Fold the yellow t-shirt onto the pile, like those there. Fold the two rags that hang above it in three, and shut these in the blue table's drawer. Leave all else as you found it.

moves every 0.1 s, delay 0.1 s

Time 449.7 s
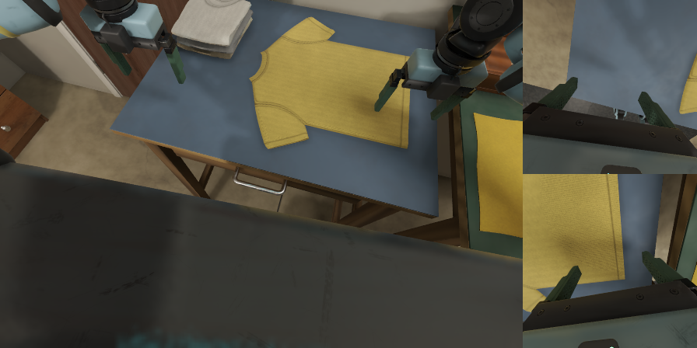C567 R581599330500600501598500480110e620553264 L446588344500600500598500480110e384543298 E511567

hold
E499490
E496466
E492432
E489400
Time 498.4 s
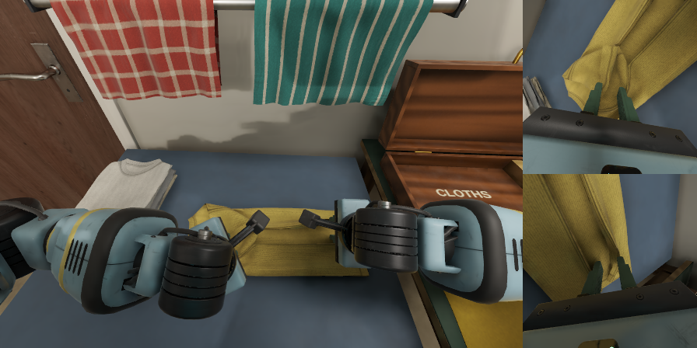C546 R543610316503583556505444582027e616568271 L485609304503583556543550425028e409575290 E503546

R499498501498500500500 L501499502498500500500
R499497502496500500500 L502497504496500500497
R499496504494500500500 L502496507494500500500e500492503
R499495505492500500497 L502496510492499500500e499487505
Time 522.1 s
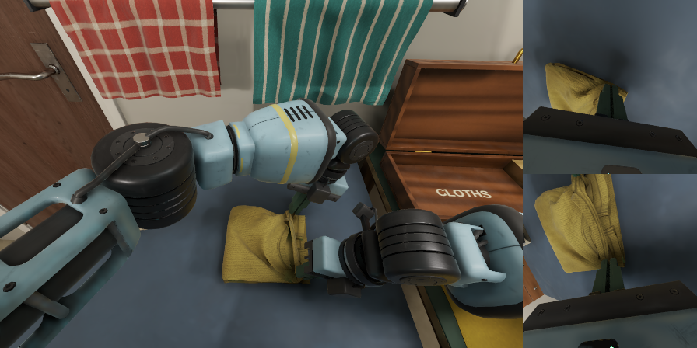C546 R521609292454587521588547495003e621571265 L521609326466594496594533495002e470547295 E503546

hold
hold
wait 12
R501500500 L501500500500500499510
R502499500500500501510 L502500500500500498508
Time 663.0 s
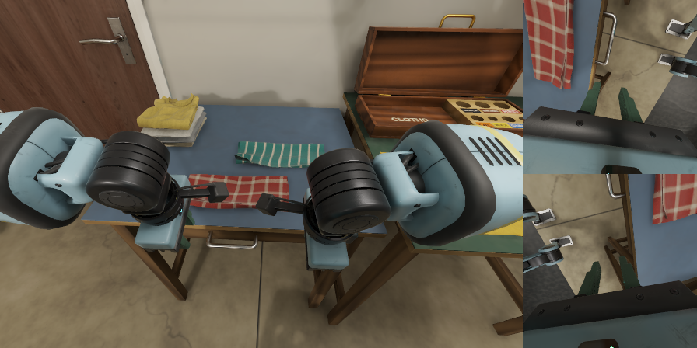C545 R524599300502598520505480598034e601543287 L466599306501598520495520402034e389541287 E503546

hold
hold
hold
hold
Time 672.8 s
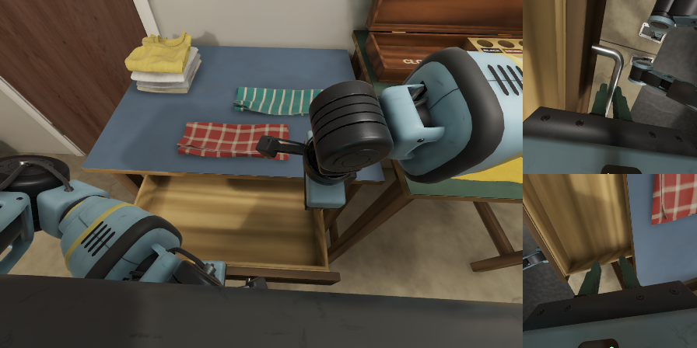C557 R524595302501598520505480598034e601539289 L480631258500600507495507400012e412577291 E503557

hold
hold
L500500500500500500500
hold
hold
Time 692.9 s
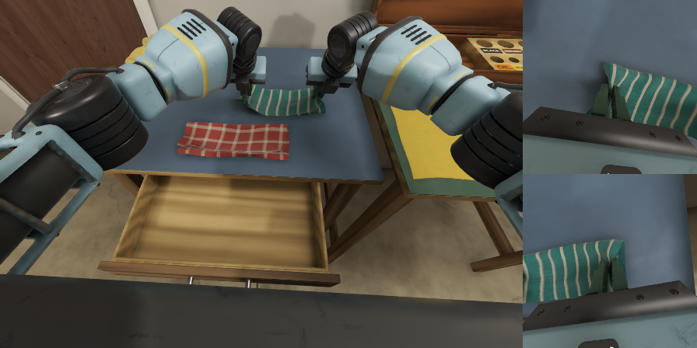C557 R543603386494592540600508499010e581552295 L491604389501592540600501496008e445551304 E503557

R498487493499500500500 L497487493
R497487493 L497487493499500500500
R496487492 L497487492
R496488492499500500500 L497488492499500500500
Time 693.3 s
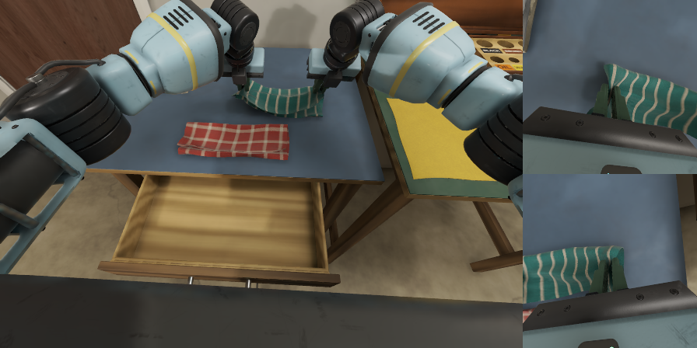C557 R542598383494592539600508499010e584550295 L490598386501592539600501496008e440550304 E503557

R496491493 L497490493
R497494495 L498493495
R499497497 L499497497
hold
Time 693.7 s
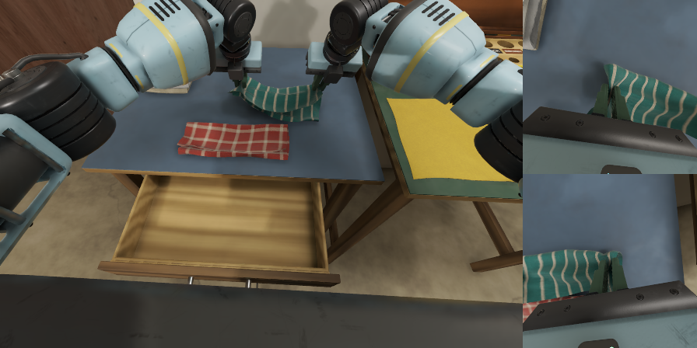C557 R540594380493592538600508499010e585548294 L489594383501592538600501495008e437549304 E503557

hold
hold
hold
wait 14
R500502501 L499502501
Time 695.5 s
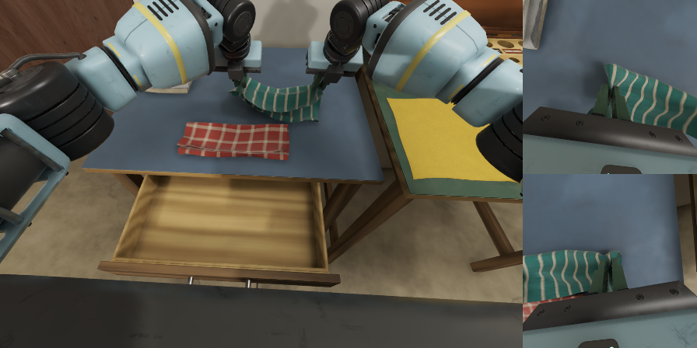C557 R540594380493592538600508499010e585549294 L489594383501592538600501496008e437549304 E503557

R499505501 L498505502
R498509501501500499500 L496508502501500500500
R498510502502500499500 L495510502
R498510502502500500500 L495511501502501499500
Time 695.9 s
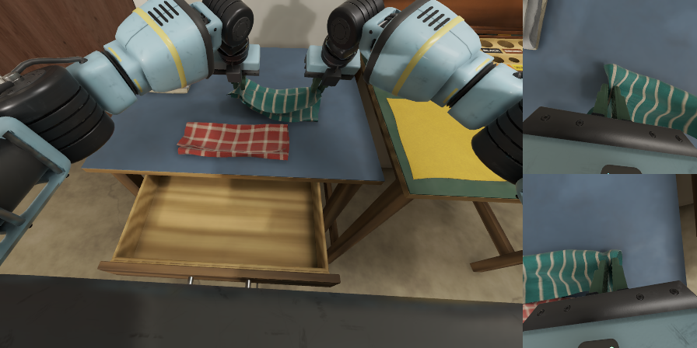C557 R540597381494592540600507499010e585550294 L487598384501592539600501495008e436551304 E503557

R498510501 L496511501
R498512500501500500500e499502500 L496511501e495502500
R498512500 L497510500
R499511500 L497510500
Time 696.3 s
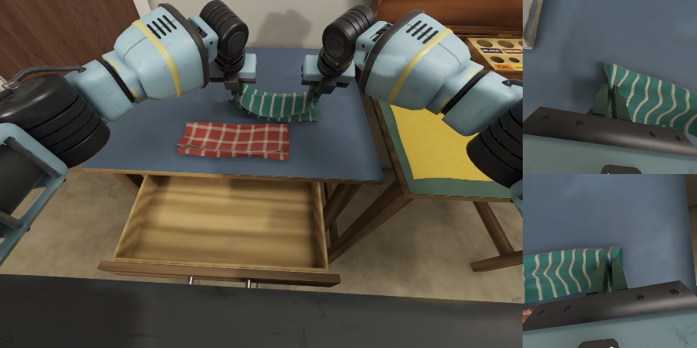C557 R539602381494591541600507499010e584552294 L485602384502591540600500495008e433552304 E503557

R498511500 L497512499
R498511500 L497512500
R498511499 L497511499
R499510499 L498509499
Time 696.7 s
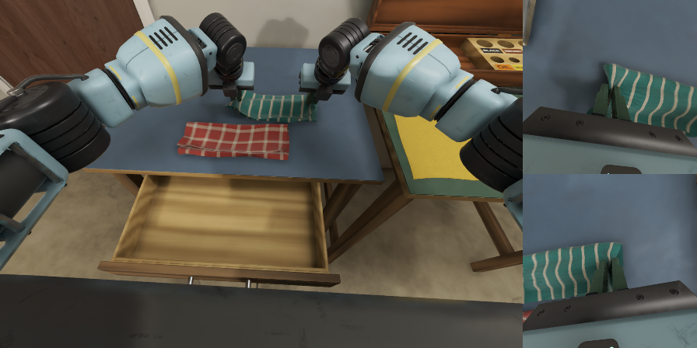C557 R538607381494591541600507499010e583554294 L484607383502592540600500495008e432555303 E503557

R499507499 L498507500
hold
hold
R500500500
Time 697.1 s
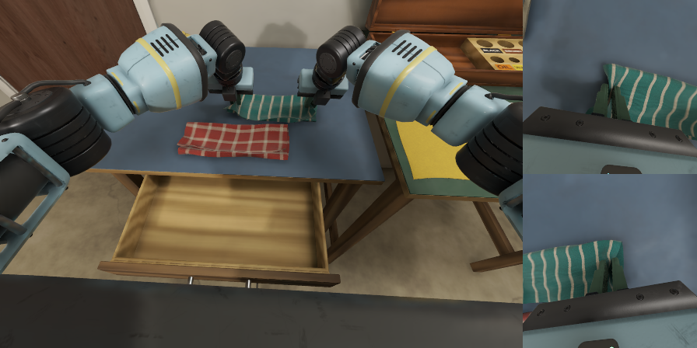C557 R538609381494591541600507499010e583555294 L484609383502592540600500495008e432556303 E503557

hold
R501500500500500500510
R502498500500501498503
R504496499500502496515
R503495499500503495500
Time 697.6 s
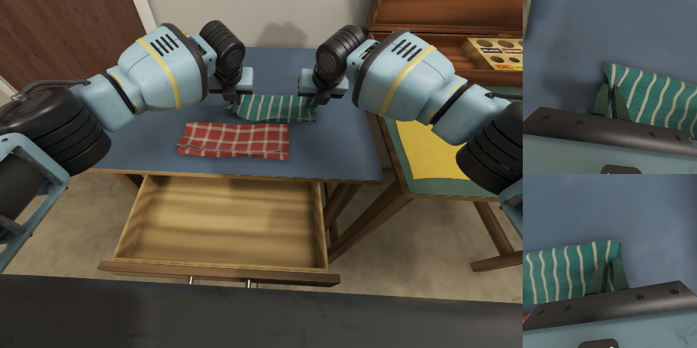C557 R539608380499591541600503496029e583555294 L484609383502592540600500495008e432556303 E503557

R503496498500503495524
R500496497
R496497497499500499505
R494498498
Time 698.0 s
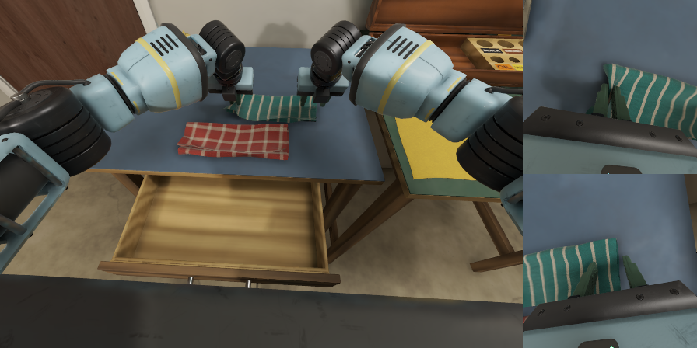C557 R538606379503591541600499495051e582553295 L484609383502592540600500495008e432556303 E503557

R494499498
hold
hold
hold
R498502501
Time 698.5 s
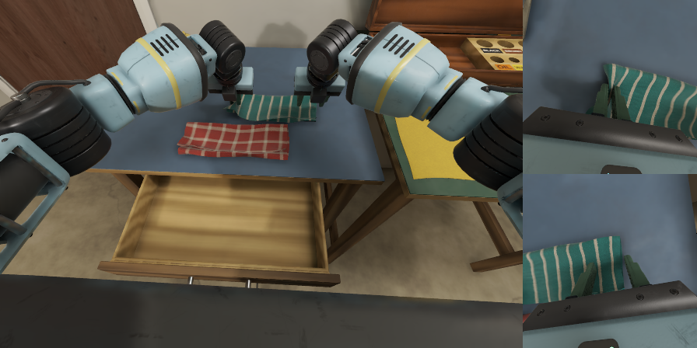C557 R537606379503591540600499495051e581553295 L484609383502592540600500495008e432556303 E503557

R496504501
R495505501
R496504501
R496504502501501499500
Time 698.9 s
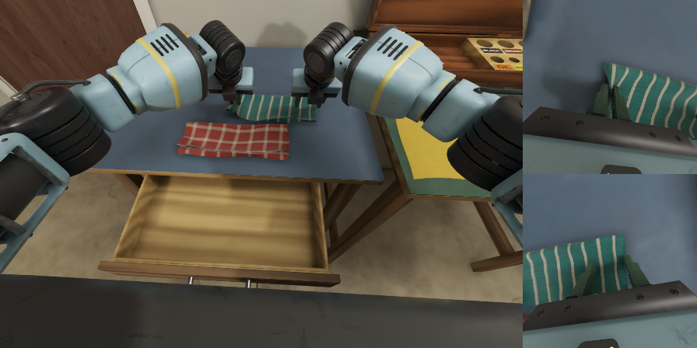C557 R535608380503591540600499494051e579554295 L484609383502592540600500495008e432556303 E503557

R496504502
R497503500500500500500
hold
hold
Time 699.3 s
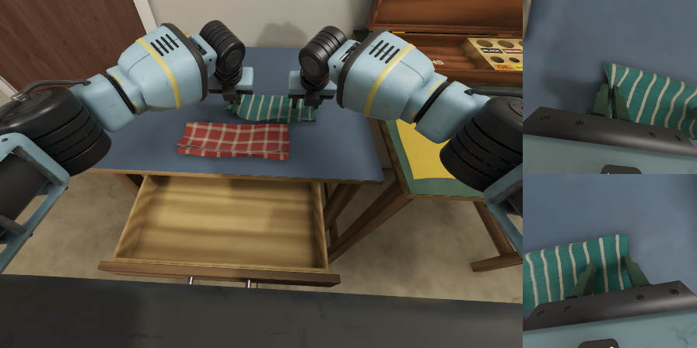C557 R534609380504591541600499494051e577555295 L484609383502592540600500495008e432556303 E503557

hold
R500500501
R500502501
R500503501
R500504502
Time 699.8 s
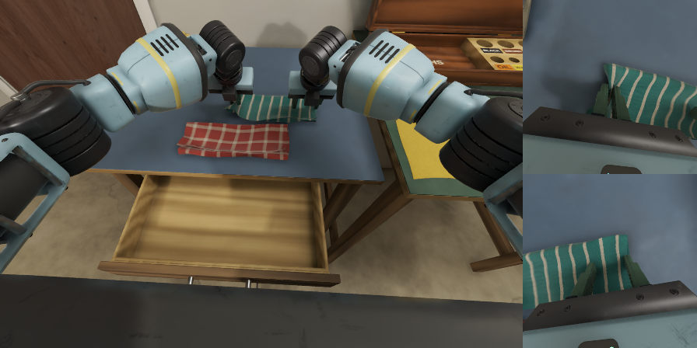C557 R534609380504591541600499494051e577555295 L484609383502592540600500495008e432556303 E503557

R500504502
R500504502
R500504502
R500505501
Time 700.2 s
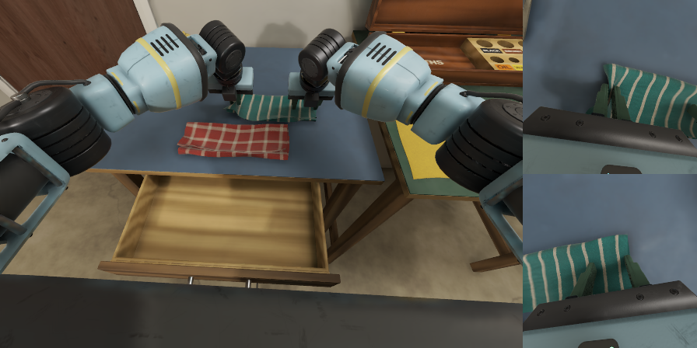C557 R534610381504591541600499494051e576555296 L484608383502592540600500495008e432556303 E503557

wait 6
R500505501
hold
hold
R500505500500500500495
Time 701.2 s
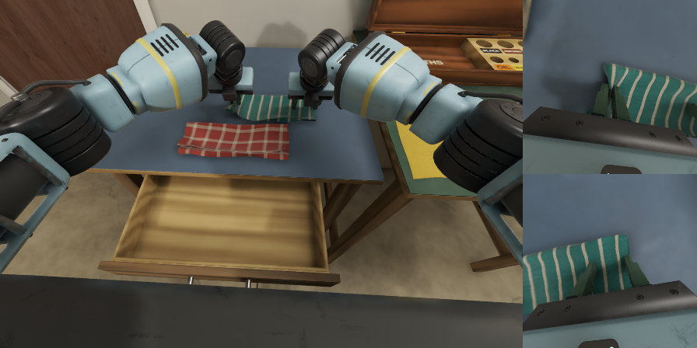C557 R534610381504591541600499494051e576555296 L484609384502592540600500495008e432556303 E503557

hold
R499506500499500500494
R498506500
R498506500500500500494
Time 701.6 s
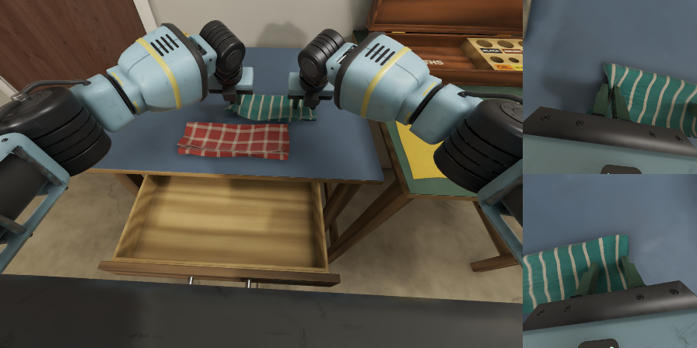C557 R534610381504591541600499494041e575555296 L484608384502592540600500495008e432556303 E503557

R498505500
R498506500499500500495
R497506500
R498506500499500500494
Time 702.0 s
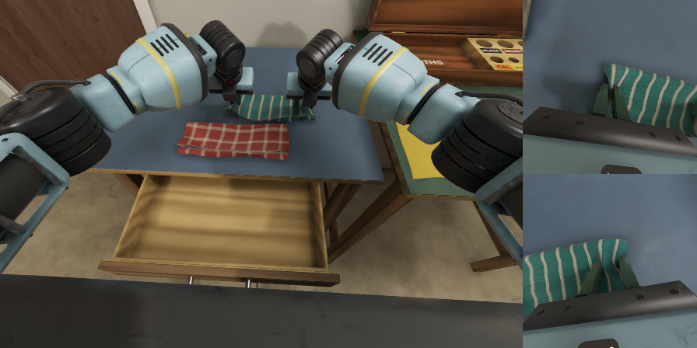C557 R533610382504591541600499494032e574555296 L484608384502592540600500495008e432556303 E503557

R497505500
R498506500499500500494
R498506500
R498506499500500500494
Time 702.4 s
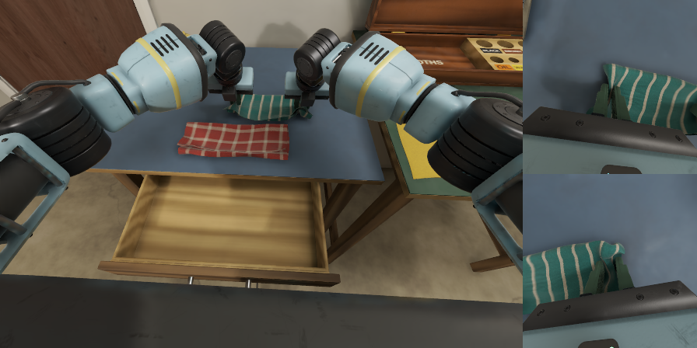C557 R532610382504591541600498494021e573555296 L484608384502592540600500495008e432556303 E503557

R497506500
R498506500499500501493
R497506500
R498506500499500500496
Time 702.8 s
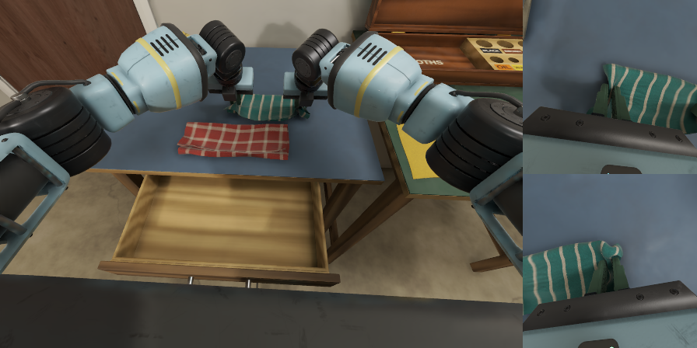C557 R531610382504591541600499494012e573555296 L484608383502592540600500495008e432556303 E503557

R497506499
hold
R498506500
R497506500
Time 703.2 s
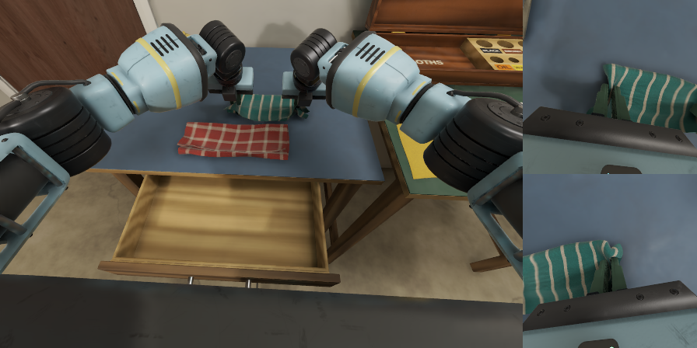C557 R530610382504591541600499494008e572555296 L484608383502592540600500495008e432556303 E503557

hold
hold
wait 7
R499502499 L500499500
R499499499 L500497500
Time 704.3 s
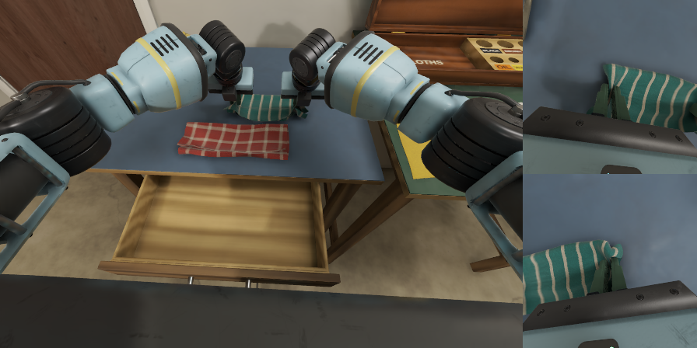C557 R530610382504591541600498494008e571555296 L484608383502592540600500495008e432556303 E503557

R500493499 L499494501501499500500
R501487499500499501495 L499491500
R501484499 L499489500
R501485499499500500500 L499489500
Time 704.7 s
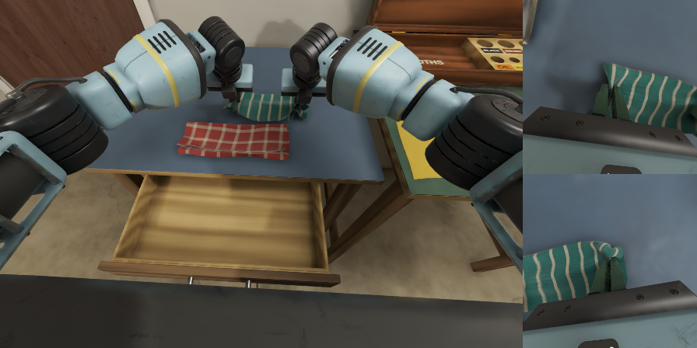C557 R530606381503591541600499495004e573553296 L484605383502591541600500495008e431555303 E503557

R500485498 L499489500499500501500
R499485498 L498488499
R500485498499500500500 L499487498
R500485498 L498486498
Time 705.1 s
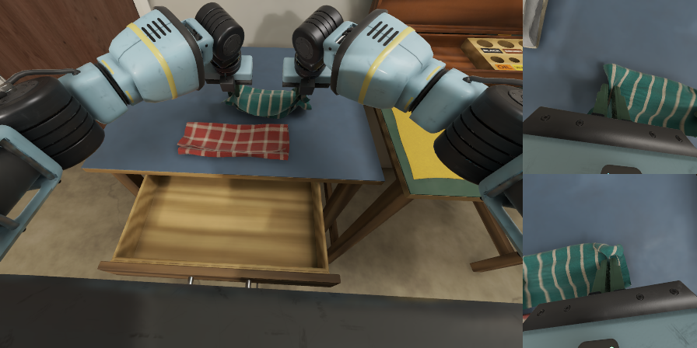C557 R529600380503592540600499495004e574550296 L483600383501591540600501495008e430552304 E503557

R499485498 L498484498499499500500
R499486498499500500500 L498484498
R499489499 L498487498499500500500
R499492499 L499491498
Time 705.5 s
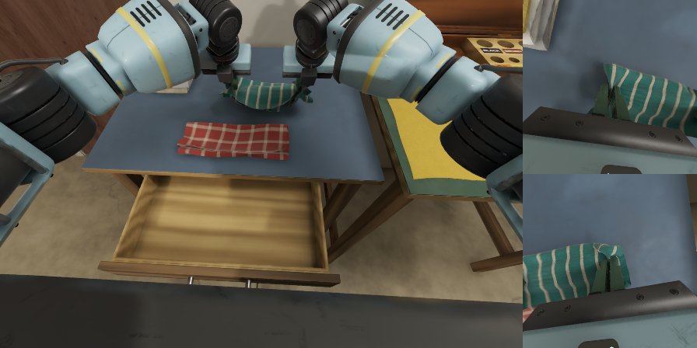C557 R529593379502592539600500495004e574548297 L482593382501592539600501496008e429549304 E503557

L499495499
hold
hold
hold
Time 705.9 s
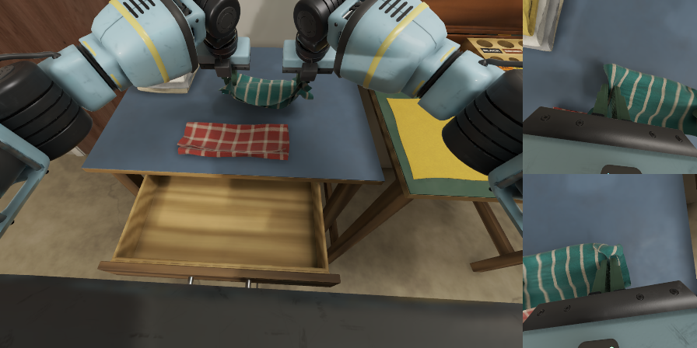C557 R529592379502592539600500495004e574547297 L482591382501592539600501496008e429549304 E503557

hold
R499499496 L498500496
R498499491 L497500491
R496499486e510498499 L495500486e484499498
R494499481 L493499482
